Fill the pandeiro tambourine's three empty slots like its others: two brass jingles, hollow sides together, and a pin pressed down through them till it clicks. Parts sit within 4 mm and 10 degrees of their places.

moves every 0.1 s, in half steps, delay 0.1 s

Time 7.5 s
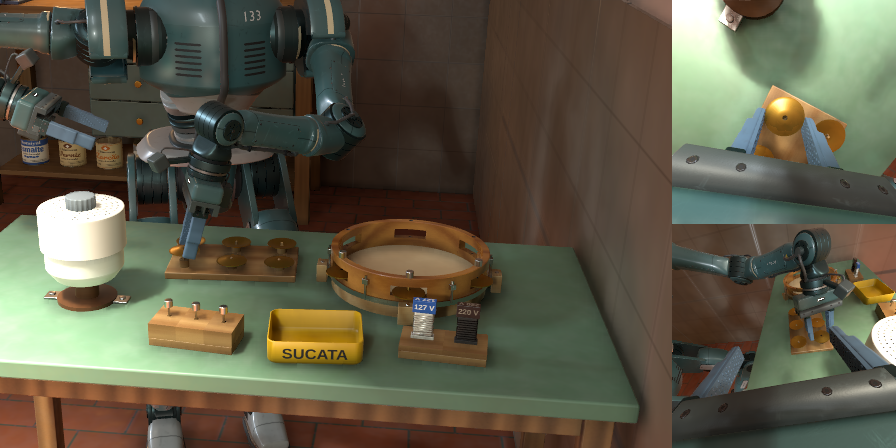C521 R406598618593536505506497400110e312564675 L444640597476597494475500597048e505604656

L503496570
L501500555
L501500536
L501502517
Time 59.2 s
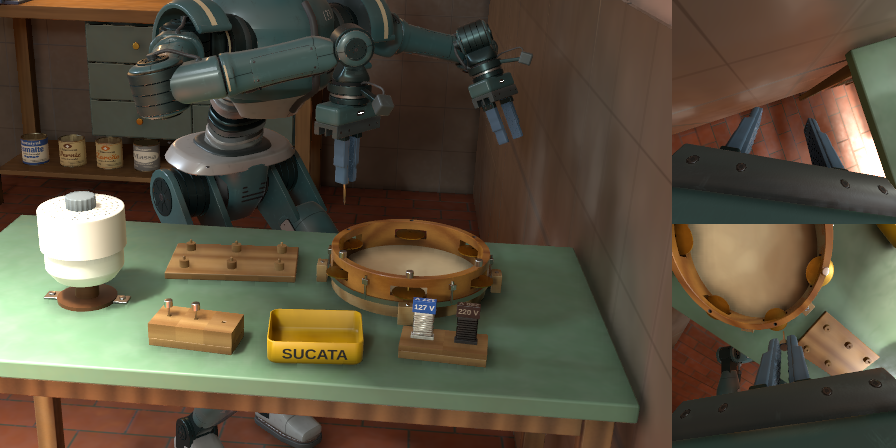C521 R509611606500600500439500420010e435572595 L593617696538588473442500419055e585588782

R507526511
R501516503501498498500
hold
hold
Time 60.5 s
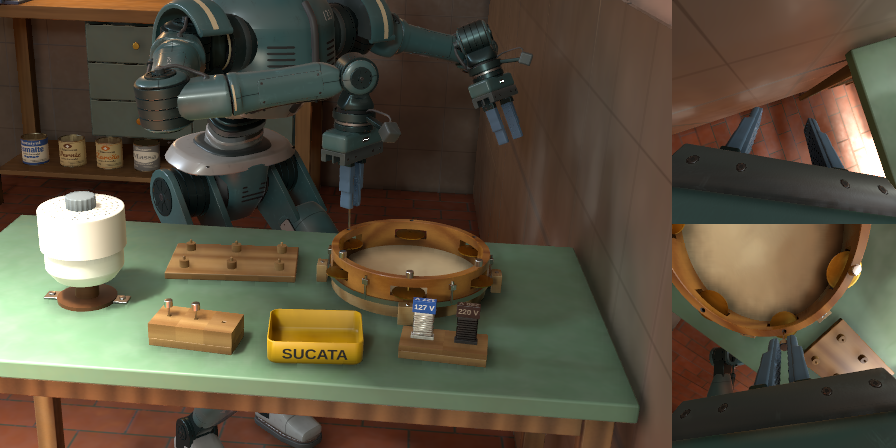C521 R510623608500600499443499418010e436577596 L593617696538588473442500419055e585588782

R500508500
hold
hold
hold
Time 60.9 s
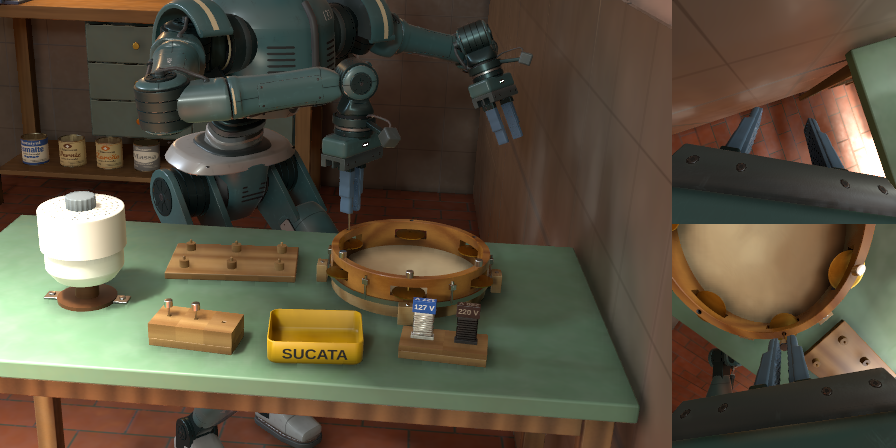C521 R510624608500600499443499418010e436578596 L593617696538588473442500419055e585588782

R500510500
R500520500
R500526500
R497528501
R497536501
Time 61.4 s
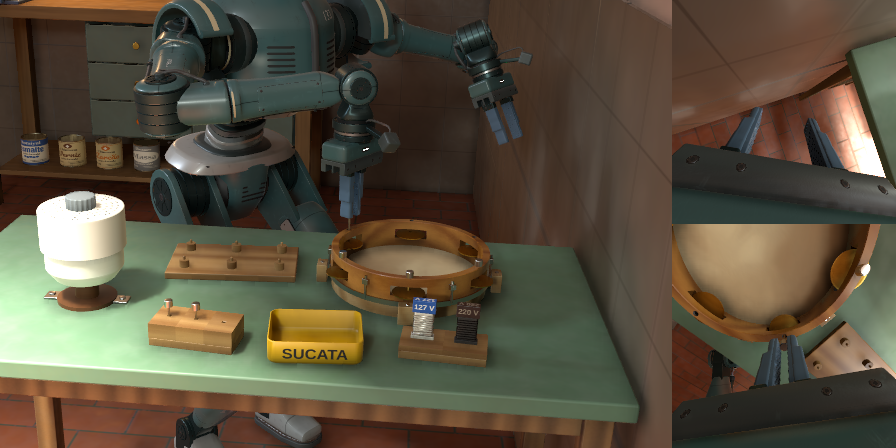C521 R510627608500600499443499418010e436579596 L593617696538588473442500419055e585588782

R497536501
R497544501
R496546501
R496538501
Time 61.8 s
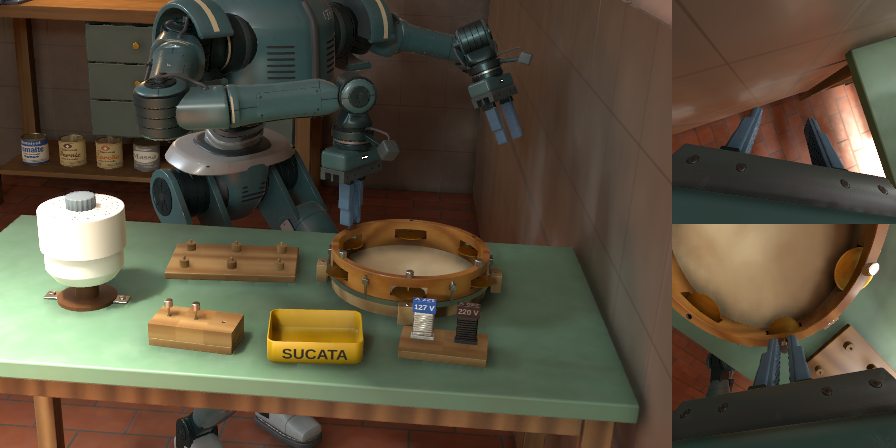C521 R510631608501600498443499418012e436581596 L593617696538588473442500419055e585588782

R497526501
R497514501
R497506501
hold
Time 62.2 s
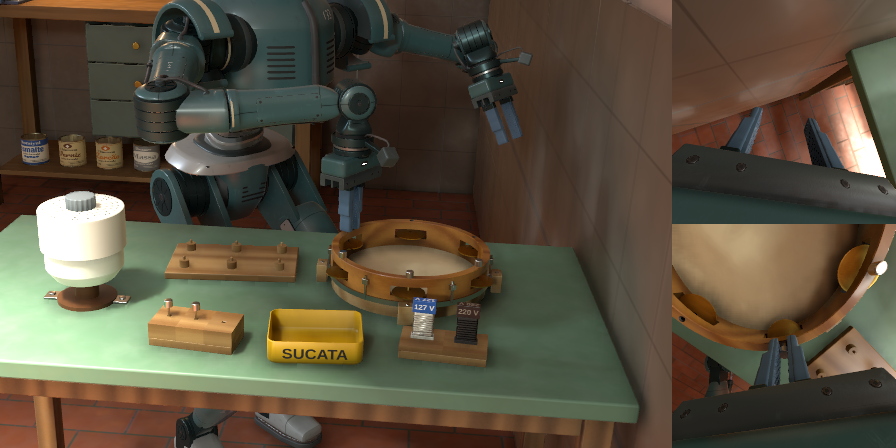C521 R510632608501600499443499418011e436582596 L593617696538588473442500419055e585588782

R497504501
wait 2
R497502501
R497500501501500503510
hold
R500498500
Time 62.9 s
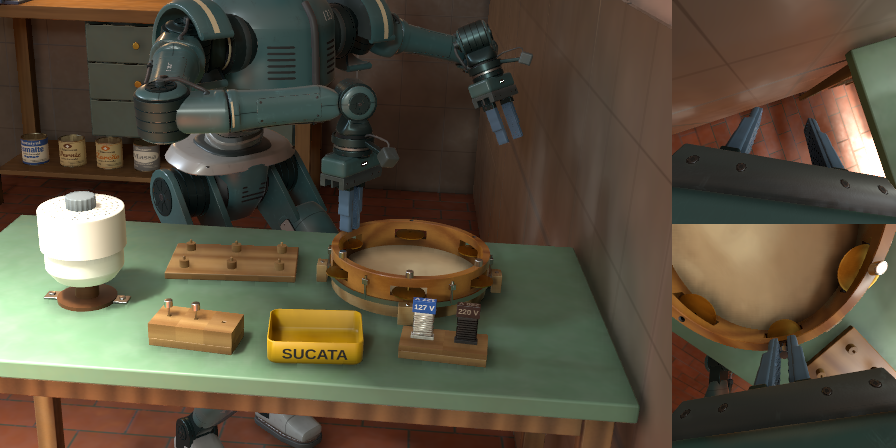C521 R510632608500600499443499418012e436582596 L593617696538588473442500419055e585588782

hold
R500496500
R500484500
R500470500
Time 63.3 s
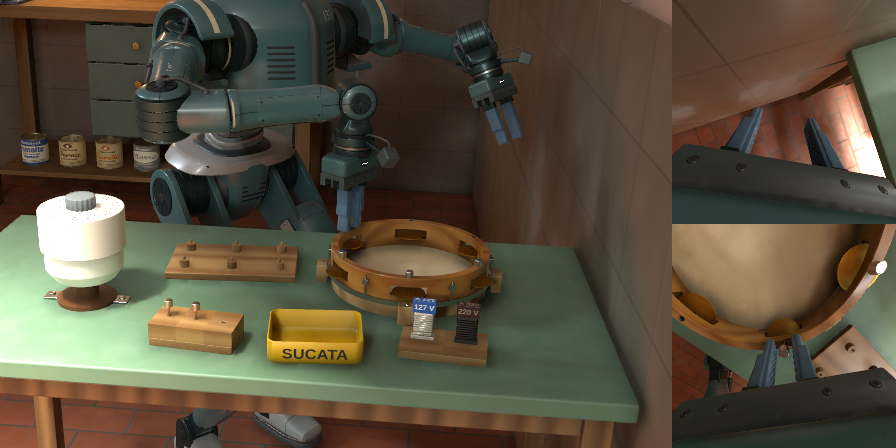C521 R510632609500600499443499418021e436581596 L593617696538588473442500419055e585588782

R502464501
R502468501
R501480498
hold
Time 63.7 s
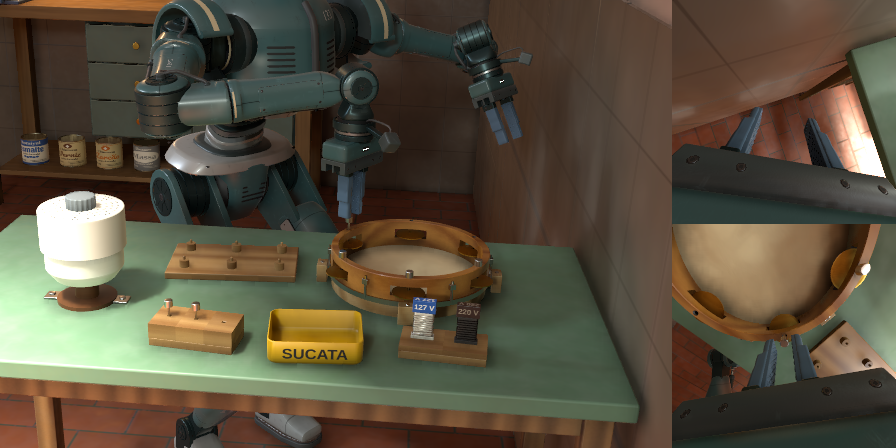C521 R510626608500600499443499418021e437579596 L593617696538588473442500419055e585588782

hold
R500502500500500500480
hold
hold
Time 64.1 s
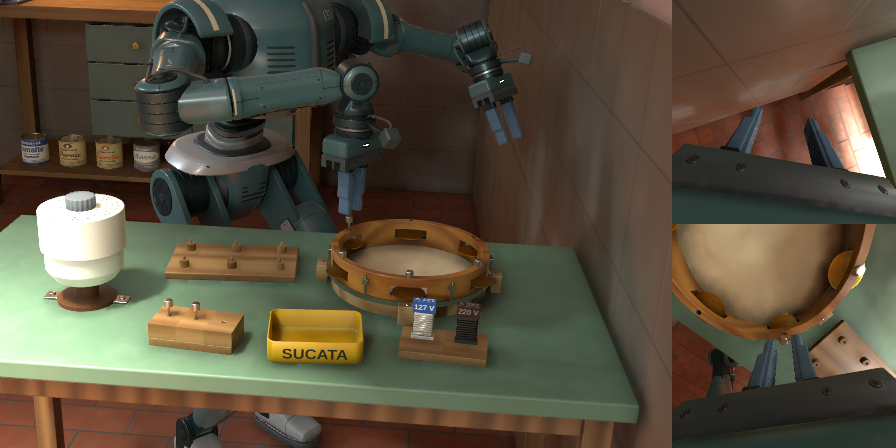C521 R510625608500600499443499418015e437578596 L593617696538588473442500419055e585588782

hold
hold
hold
hold
R500508500
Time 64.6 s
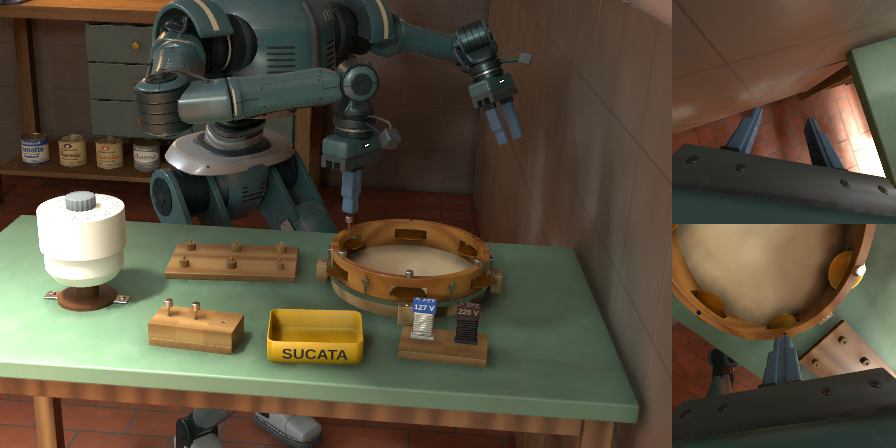C521 R510625608500600499443499418000e437578596 L593617696538588473442500419055e585588782

R499518502
R499522502
R500522500
R498528499
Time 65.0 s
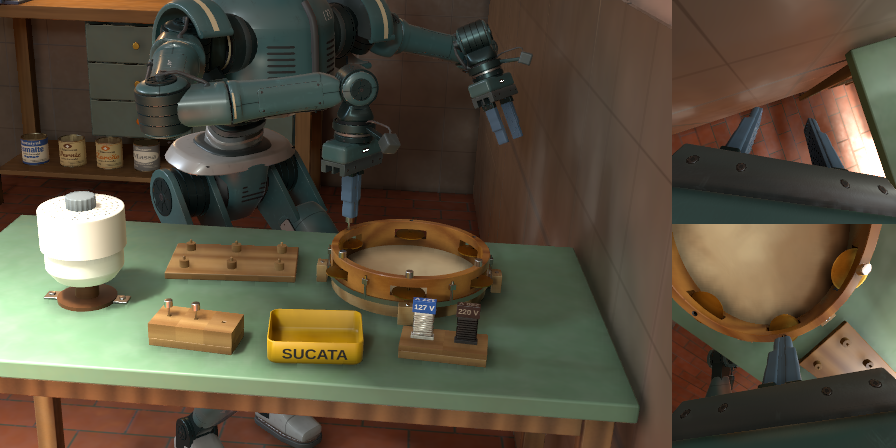C521 R510627609500600499443499418000e436579596 L593617696538588473442500419055e585588782

R498538499
R496546501
R497540501
R497530501
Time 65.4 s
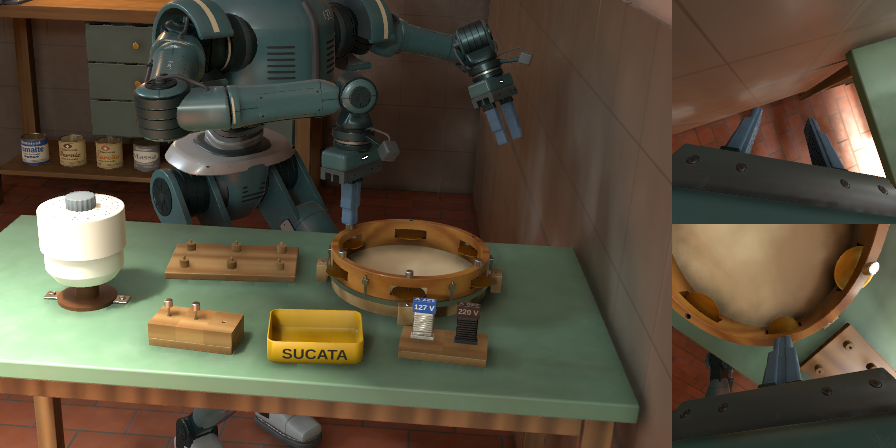C521 R510630609500600499443499418000e436581596 L593617696538588473442500419055e585588782

hold
R498522499
R500514500
R500508500
R501504498
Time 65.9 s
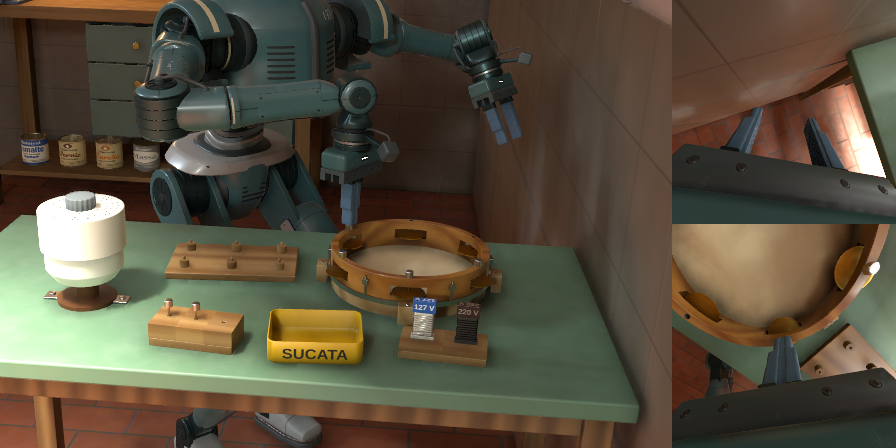C521 R510630609500600499443499418000e436581596 L593617696538588473442500419055e585588782

hold
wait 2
R500500500
R500496500500500500522
hold
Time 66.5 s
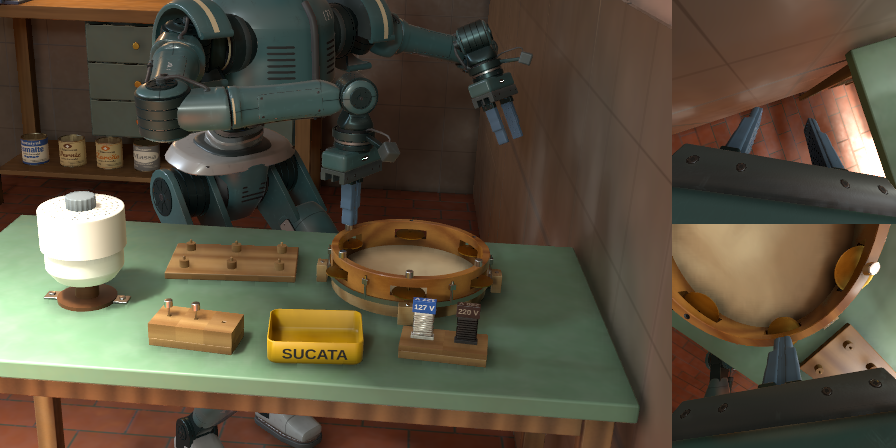C521 R510630608500600499443499418000e436581596 L593617696538588473442500419055e585588782

hold
hold
hold
hold
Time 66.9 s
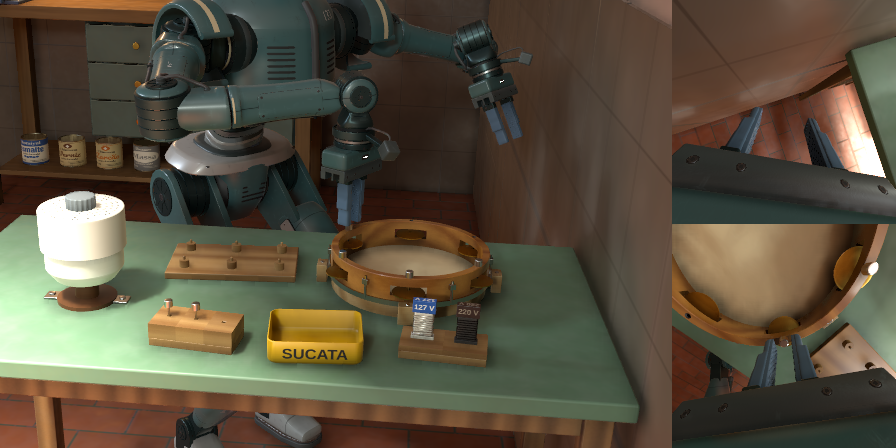C521 R510630608500600499443499418022e436581596 L593617696538588473442500419055e585588782

R500502500
R500508500
R500514500
R501512498
hold
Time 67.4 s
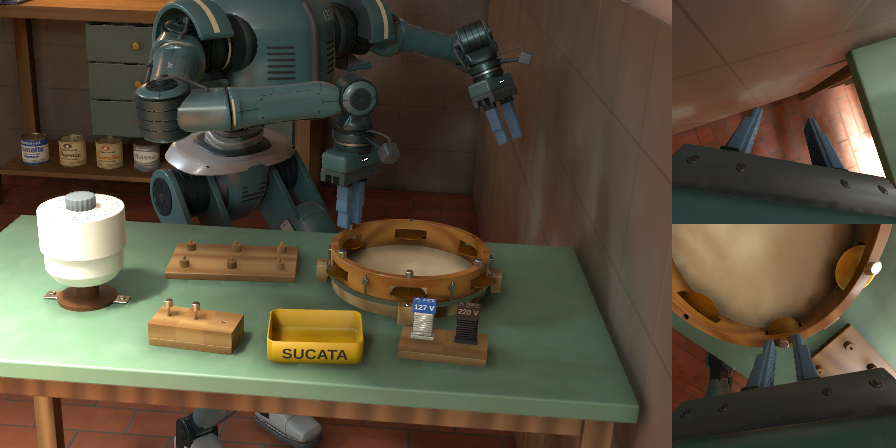C521 R510631608500600499443499418022e436581596 L593617696538588473442500419055e585588782

R500500500
R499500502500500500478
hold
R500500500
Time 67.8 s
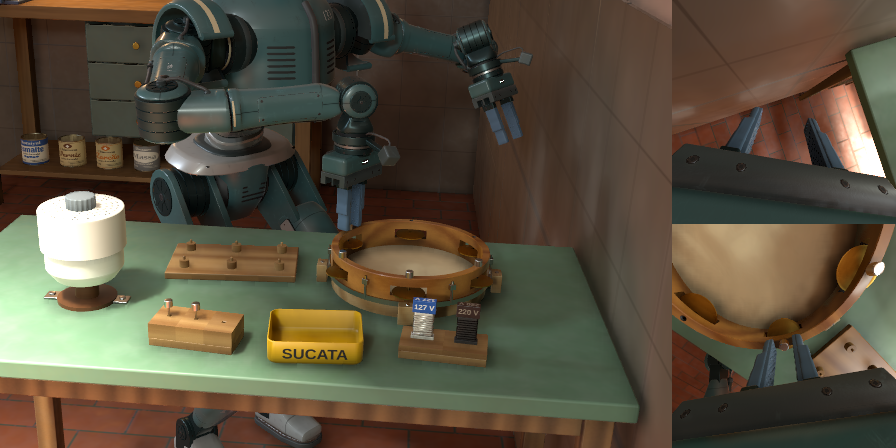C521 R510632608500600499443499418022e436582596 L593617696538588473442500419055e585588782

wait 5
R500498500
R500496500
hold
R500496500
